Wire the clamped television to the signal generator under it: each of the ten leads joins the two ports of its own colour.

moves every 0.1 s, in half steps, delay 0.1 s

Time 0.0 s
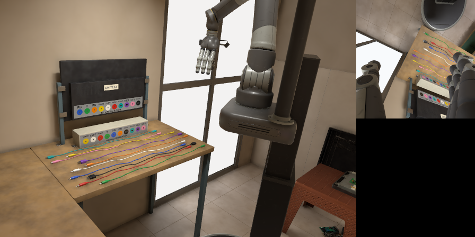C518 R546551641500600500461500408152t500408676i530590678m500590678r470590678e586449557

hold
Ri500503499r500503499
Ri500513494r500513494
Ri500520490r500520490
Ri500528482r500528482
Ri500522485r500522485
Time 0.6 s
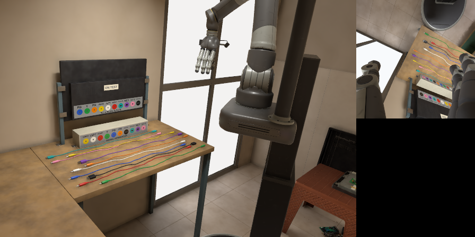C518 R546551641500600500461500408152t500408676i530605671m500590678r470605671e586449557

Ri500515489r500515489
Ri500507494r500507494
hold
Rt500501500i500501499m500499500r500501499
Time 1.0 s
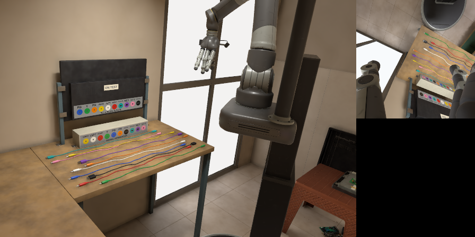C518 R546551641500600500461500408152t500407676i530623659m500590678r470623659e586449557

R500500500500526500500t500509500m500491500
R500500500500568500500t500512500m500488500
R500500500500592500500t500511500m500489500
R500500500500598500500t500509499m500490499
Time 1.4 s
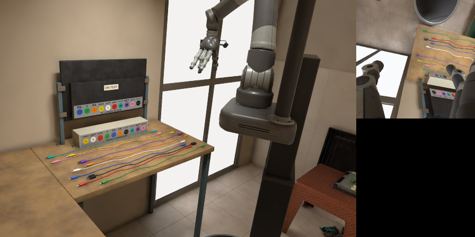C518 R546551641500600500432500426140t500417677i530622659m500580679r470622659e585449556

R500500500500598500500t500508499m500489499
R500498500500598500500t500507500m500489500
R500498500500598500500t500507500m500488500
R500500500500596500500t500507500m500488500
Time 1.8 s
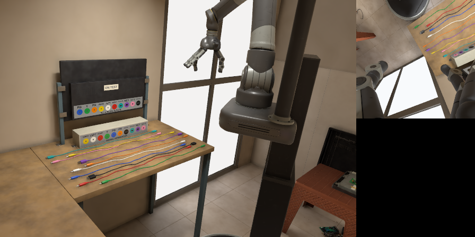C518 R546551641500600500400500494118t500426676i530623659m500567678r470623659e583449556

R500500500500594500500t500508500m500488500
R500500500500592500500t500508500m500488500
R500500498500592500500t500508500m500488499e502500498
R500500498500592500500t500509499m500488494
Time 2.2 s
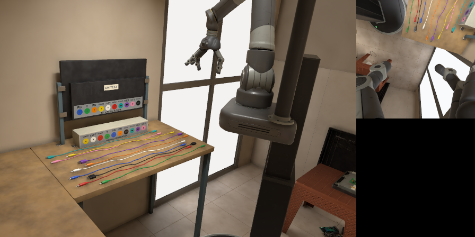C518 R546551641500600500422500563096t500434676i530623659m500553678r470623659e582449555

R502500500500594500500t500509500m500488489
R500500500500594500500t500510500m500487484
R500500500500592500500t500510500m500489488
R500500500500592500500t500510499m500490493
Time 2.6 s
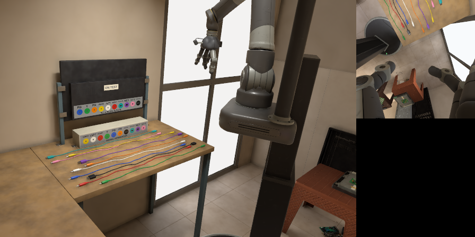C518 R546551641500600500484500599069t500443676i530623659m500536665r470623659e581449555

R500500500500594500500t500511493m500490498
R500500500500594500500t500512488m500494499
R498500500500594500500t500512484m500494499
R500500500500592500500t500512487
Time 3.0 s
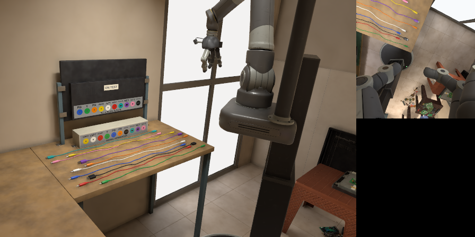C518 R546551641500600500554500584045t500458668i530623659m500526660r470623659e580449554

R500500500502592500500t500509492
R500500500502594500500t500507497e502498500
R500498498500590500500t500506500
R502500500500560500500t500505501
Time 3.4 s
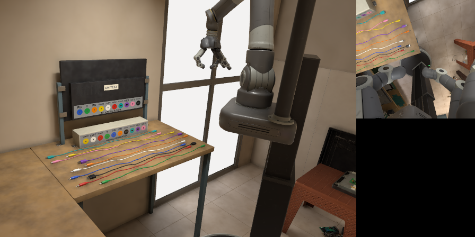C518 R546551641500600500596500526031t500469657i530623659m500523660r470623659e579449554

R498500500500522500500m500499500
Rt500505499i500500499m500494498r500500499
Rt500500499i500502498m500499500r500502498
Rt500504498i500501499m500494497r500501499
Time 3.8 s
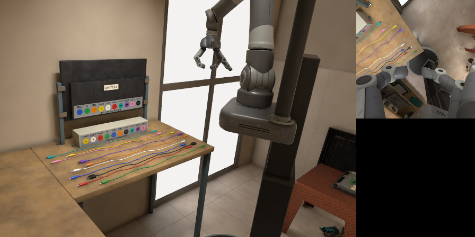C518 R546551641500600500600500508024t500474658i530621660m500521659r470621660e579449554

R502500500500500500500t500501500i500505496m500503501r500505496 B500500504
Rt500501501 B500500513
B500500525
R498500498 B500500536
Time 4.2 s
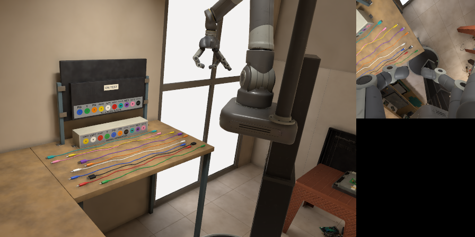C518 R543551639500600500599500511024t500475657i530624658m500522660r470624658e579448554

B500500545
R498500498 B500500553
B500500560
B500500567
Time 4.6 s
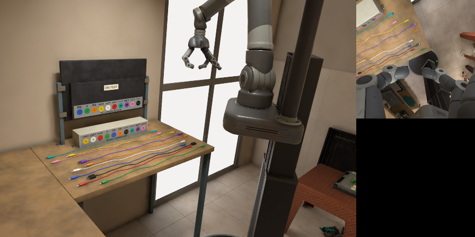C518 R526551630500600500597500526025t500475658i530625657m500523660r470625657e575448551

B500500572
R498500498 B500500575
B500500576
B500500576
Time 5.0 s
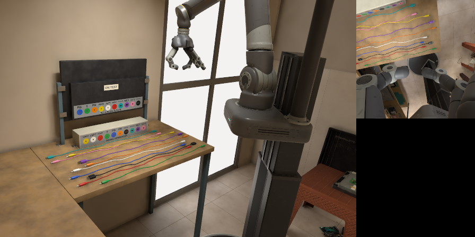C518 R504551611500600500588500547025t500475658i530625657m500523660r470625657e569448545

B500500575
B500500572
B500500567
B500500561
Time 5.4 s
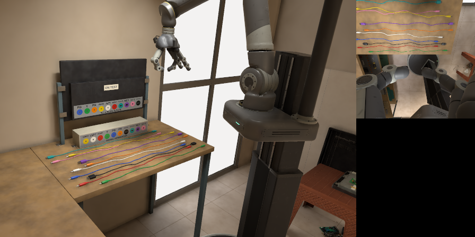C518 R486551587500600500575500566025t500475658i530625657m500523660r470625657e565448538

R501500503 B500500554
B500500546
B500500536
B500500526
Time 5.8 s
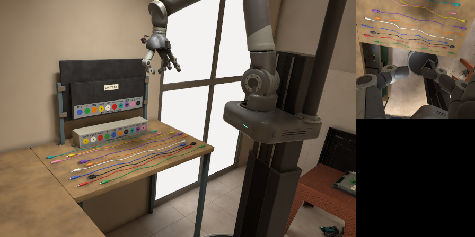C518 R477552569500600500564500577025t500475658i530625657m500523660r470625657e563449532

B500500515
R501498503 B501500505
B509500500
B521500499
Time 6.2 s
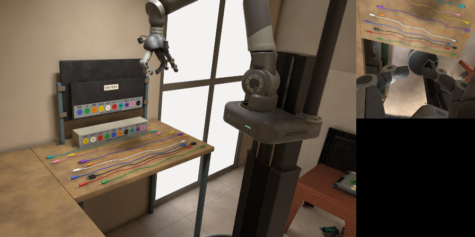C518 R476551564500600500561500579025t500475658i530625657m500523660r470625657e562449530

R495502497 B533500499
B544500499
B552500499
B558500499
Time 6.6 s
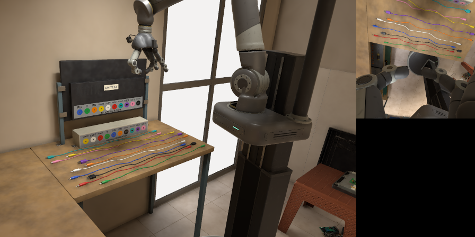C518 R461551558500600500561500579025t500475658i530625657m500523660r470625657e550448525

B561500500
B562500500
B559500500
B553500499
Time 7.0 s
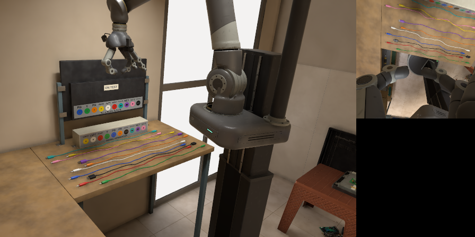C518 R436551546500600500561500579025t500475658i530625657m500523660r470625657e525448514

B546500499
B536500500
B524500500
B511500500
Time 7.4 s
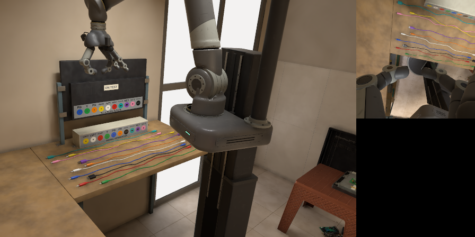C518 R418552539500600500561500579025t500475658i530625657m500523660r470625657e507449505

B503500497
B499500491
B499500483
B500500475
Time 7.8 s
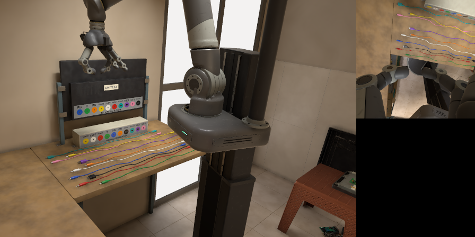C518 R419551541500600500563500578025t500475658i530625657m500523660r470625657e504448504

B501500468
R501500503 B500500461
B500500453
B500500447
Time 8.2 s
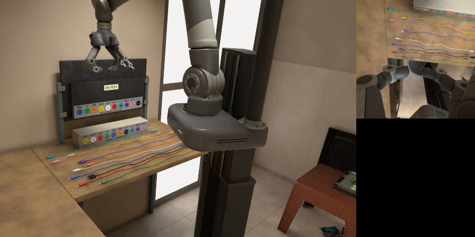C518 R424551553500600500571500571025t500475658i530625657m500523660r470625657e505449508

B500500441
R500500500 B500500436
R502500501 B500500432
B500500428
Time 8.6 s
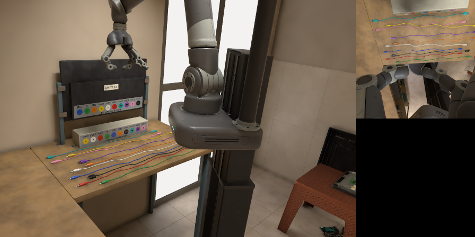C518 R437551574500600500583500556025t500475658i530625657m500523660r470625657e507449514

B500500424
B500500422
B500500421
B500500419
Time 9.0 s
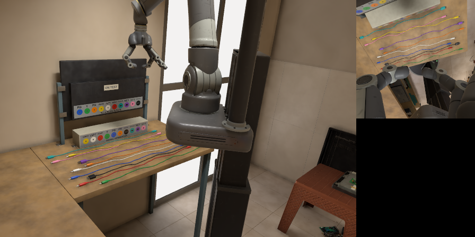C518 R458551596500600500594500535025t500475658i530625657m500523660r470625657e512449520

B500500419
B500500420
B500500421
B500500423
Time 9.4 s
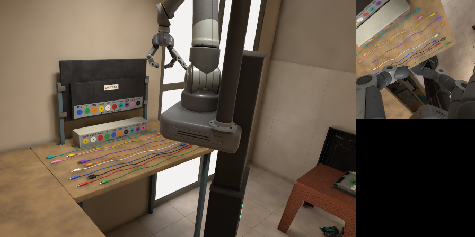C518 R489551615500600500600500507025t500475658i530625657m500523660r470625657e521449527

B500500427
B500500431
B500500435
B500500439
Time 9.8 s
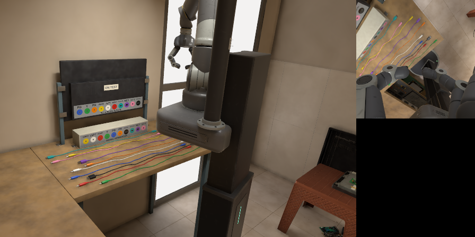C518 R513551622500600500599500488025t500475658i530625657m500523660r470625657e527449530

B500500445
B500500452
B500500459
B500500465
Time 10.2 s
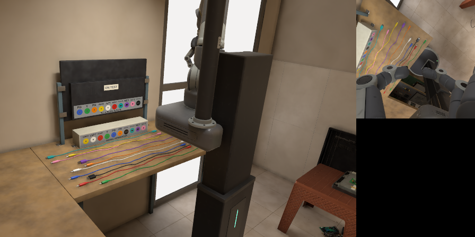C518 R534551625500600500596500472025t500475658i530625657m500523660r470625657e533449532

R497500499 B500500473
B500500480
B500500488
hold
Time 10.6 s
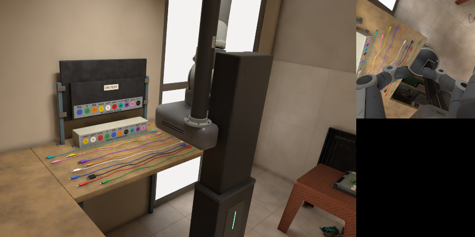C518 R544551625500600500593500464025t500475658i530625657m500523660r470625657e536449532

hold
B500500500
E490494
E467480
E441466
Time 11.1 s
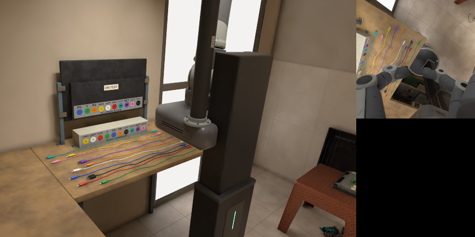C518 R544551625500600500593500464025t500475658i530625657m500523660r470625657e536448532

E430459
E442466
hold
hold
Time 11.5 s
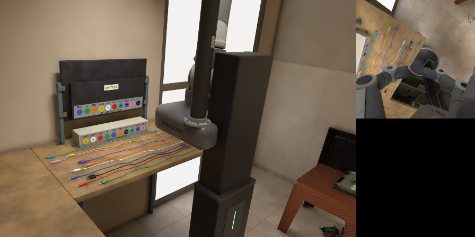C518 R544551625500600500593500464025t500475658i530625657m500523660r470625657e536448532

hold
hold
hold
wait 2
R500496500
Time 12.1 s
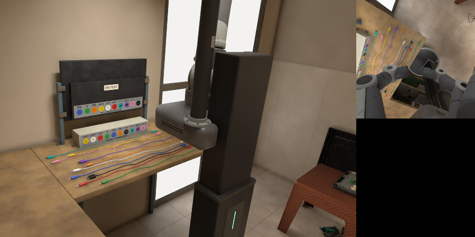C518 R544551625500600500593500464025t500475658i530625657m500523660r470625657e536448532

R500484500e500484500
R500466500e500466500
R500454500e500458500
R500450500e499458497
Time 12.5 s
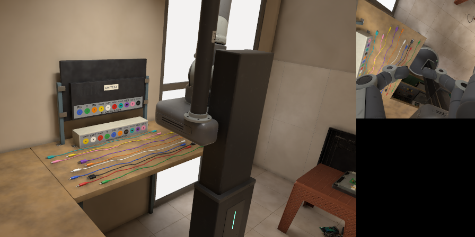C518 R544546625500600500593500464025t500475658i530625657m500523660r470625657e536445532

R500456500e498460499
R500460500e500460500
R500460500e500460500
R500464500e502460501
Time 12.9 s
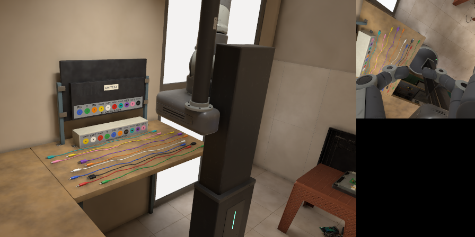C518 R544536625500600500593500464025t500475658i530625657m500523660r470625657e536436531

R498478499e502464504
hold
R500500500
hold
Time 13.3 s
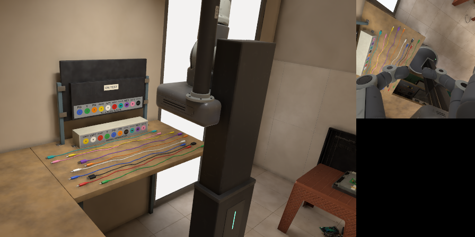C518 R544532625500600500593500464025t500475658i530625657m500523660r470625657e536429532

hold
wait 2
R499502502
R495506504502498501500
R490510508502496501500
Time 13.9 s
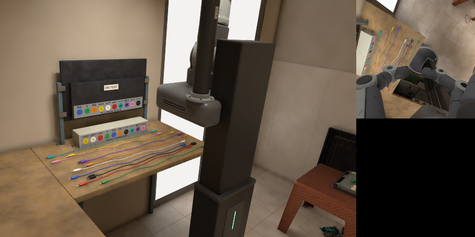C518 R544532625500600500593500464025t500475658i530625657m500523660r470625657e536429532

R486516510503494499500
R483522515506492499500
R476526518506492502500
R471530519506492502500
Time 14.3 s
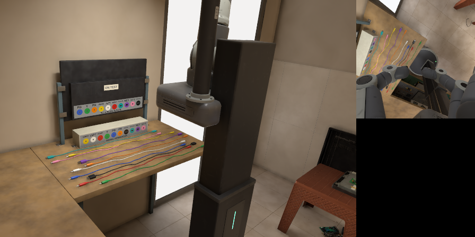C518 R541536627500600503595501468025t500475658i530625657m500523660r470625657e536429534

R467536521507490500500
R461540523509486501500e490506520
R456542524511486502500e487506520
R451546523512486500500e490506522
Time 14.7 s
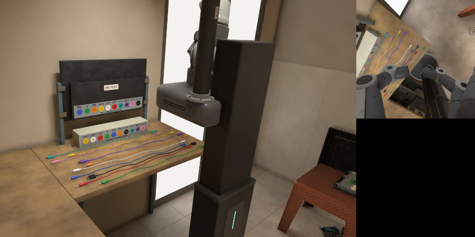C518 R534544632499600507597503477025t500475658i530625657m500523660r470625657e535431538

R447550523512486503500e489508524
R441552524512484503500
R436554521513484502500
R431554517515484503500
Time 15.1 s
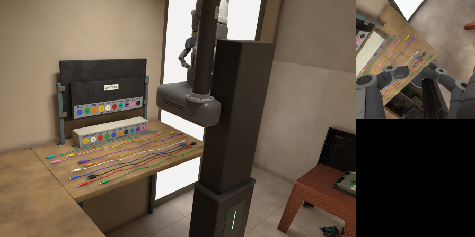C518 R522555638496599515599506489025t500475658i530625657m500523660r470625657e533433545

R427554512516484505500e478512526
R425556508516484505500e471512526
R422556506517484504500e473514527
R420556502518484505500e473516527
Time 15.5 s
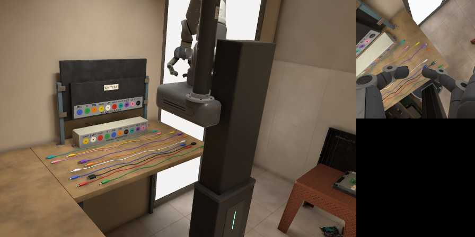C518 R506567641491596525600509502025t500475658i530625657m500523660r470625657e528436551

R420554495517484506500e468516527
R420552491517484506500
R422550485517484506500
R424548481516486505500
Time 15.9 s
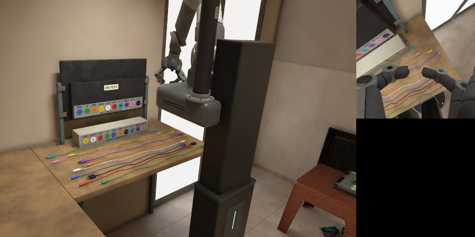C518 R485581641482592536598512518025t500475658i530625657m500523660r470625657e520441559

R427546476517486504500
R429542470518484505500
R433538468517484506500
R439536465516486505500
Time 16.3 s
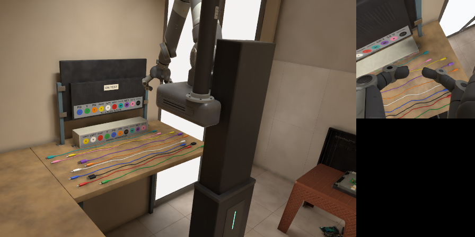C518 R471590636476587544595512529025t500475658i530625657m500523660r470625657e512444563

R443534463517486504500
R446528462517486504500
R452526459514486504500
R458522458514486504500e456522505
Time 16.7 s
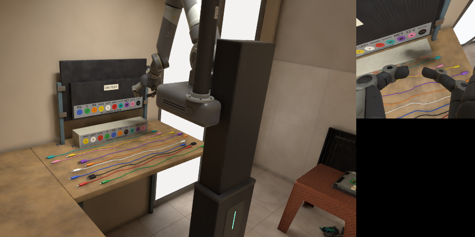C518 R457597628468580551591511541025t500475658i530625657m500523660r470625657e502449565

R460518459515486503500e451522499
R464516457515486503500e455522499
R469514460514488504500e460522500
R473512461512488503500e462520496
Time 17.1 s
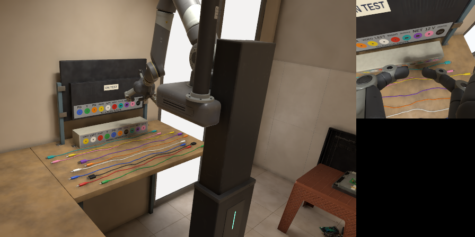C518 R448601619460573555585507552025t500475658i530625657m500523660r470625657e492454566

R476508463511488502500e466518494
R480508465511488502500e469516496
R482506469511490502500e472516496
R485504471509492501500e473514494
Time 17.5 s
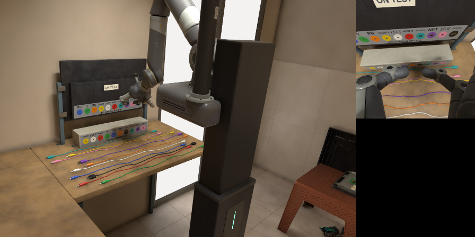C518 R442604610453567558579504561025t500475658i530625657m500523660r470625657e482459565

R488502475506492502500e477512495
R489502476506492502500e481510497
R493502481504494501500e484510495
R494502487504496501500
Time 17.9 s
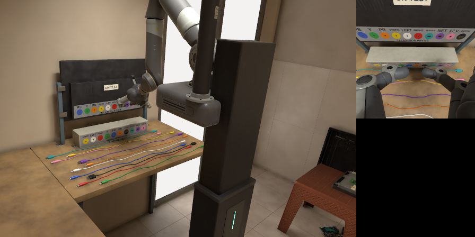C518 R439604605449564558576501565025t500475658i530625657m500523660r470625657e479461564

R497500491
R497500493502498501500
hold
hold
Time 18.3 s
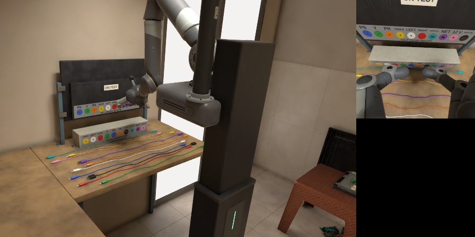C518 R438604602448562558574500567025t500475658i530625657m500523660r470625657e477462563

hold
R508508513497504498500t500497500m500503500
R515516524494508494500
R514516526493518493500
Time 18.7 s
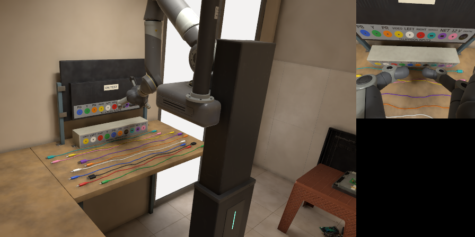C518 R440605604450564558576500565027t500474658i530625657m500524660r470625657e477462564

R513514520493528493500
R512512518492532495500
R516512520490534493500
R516514523490532493500
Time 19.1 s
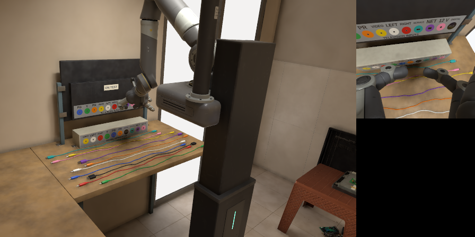C518 R443609609465569563588500548030t500472658i530625657m500526660r470625657e475462561

R517516521490532493500
R521516523489532495500
R522516524489532495500
R526518526489532495500
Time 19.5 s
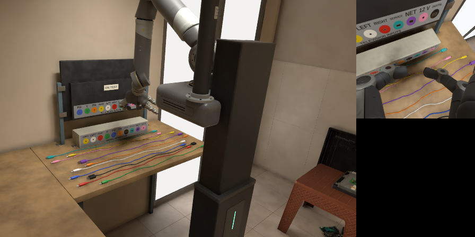C518 R448612615484576563597500525030t500472658i530625657m500526660r470625657e471463558

R525520528488532497500
R526520529488532497500
R527520527487532498500e469520482
R531522530487532498500e466524483
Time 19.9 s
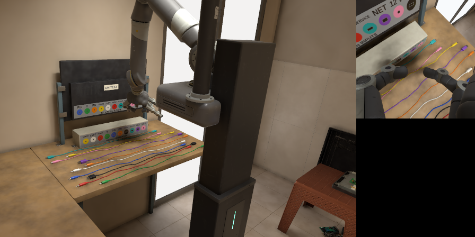C518 R454617621501582558600499500030t500472658i530625657m500526660r470625657e467465556

R530520531488530500500
R526520529490528501500e474528495
R521516526490524501500e500520519
R523518527489522502500
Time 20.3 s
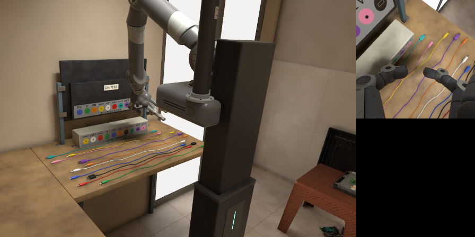C518 R460622627512586549598498478030t500472658i530625657m500526660r470625657e461471554

R530522531489526502500
R534524536488530504500
R531524537487532506500
R528524537486532507500
